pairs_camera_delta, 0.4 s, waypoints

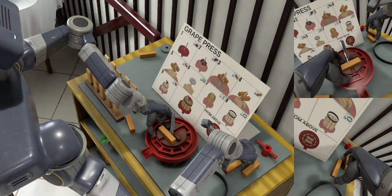R 301 212 1257, 0 66 75, 85 -39 35, 58, tips 15 -3 124, 16 97 125, 6 44 74, -10 41 66, -21 39 60. L 53 109 1302, 19 83 52, -82 43 -38, 39, tips 15 -10 124, 15 -83 125, 6 -44 75, -10 -40 66, -21 -39 60. Base. Camera 1143, 0 -66 -75

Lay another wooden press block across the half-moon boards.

R: grip=+1 thumb thumb_x=+0 thumb_y=+0 thumb_z=+0 index index_x=+0 index_y=+0 index_z=+1 middle middle_x=+0 middle_y=+0 middle_z=-1 ring ring_x=+0 ring_y=+0 ring_z=+0 little little_x=+0 little_y=+0 little_z=+0 | L: position x=+24 y=-4 z=+4 grip=+1 thumb thumb_x=+0 thumb_y=+0 thumb_z=+0 index index_x=+0 index_y=+0 index_z=+0 middle middle_x=+0 middle_y=+0 middle_z=+0 ring ring_x=+0 ring_y=+0 ring_z=+0 little little_x=+0 little_y=+0 little_z=+0 | base forward=+0 left=+0 turn_left=+0.0
